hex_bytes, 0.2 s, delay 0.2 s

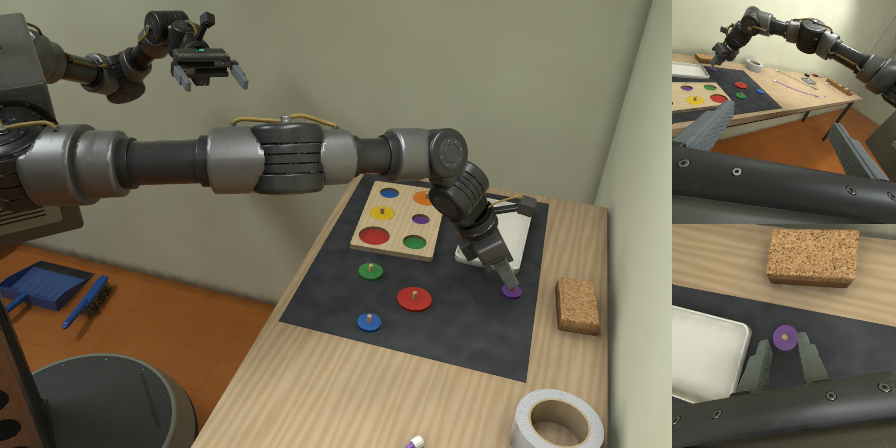R 304 732 876, 51 86 5, 10 0 -100, 30. L -240 546 1250, 45 10 -89, -87 -16 -46, 110. Camera 778, 0 58 81, 100 -1 0

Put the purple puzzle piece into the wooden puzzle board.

80180089D800800800B96800800800800800800000
